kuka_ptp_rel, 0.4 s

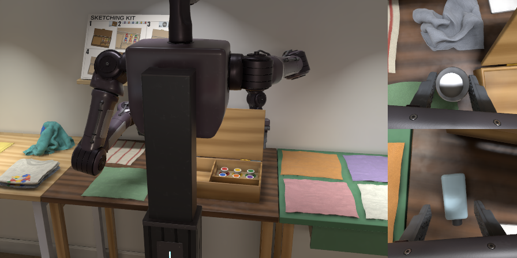R joints 85 29 -113 68 -73 10 -63, 516 -231 85, -17 -4 -98, -22 97 0, 62. L joints -27 12 0 134 -44 -74 43, 375 176 127, 45 -7 -89, -17 -98 -1, 45. Torso joints 819. Base. Camera -1165 -255 814, 92 16 -36, 17 -99 -1

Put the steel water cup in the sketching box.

R: PTP_REL {A1 0.01, A2 0.10, A3 0.01, A4 0.09, A5 0.03, A6 -0.02, A7 -0.02}
L: PTP_REL {A1 6.95, A2 14.05, A3 -22.27, A4 1.54, A5 10.16, A6 -4.41, A7 8.87}
L: GRIP(40.9)
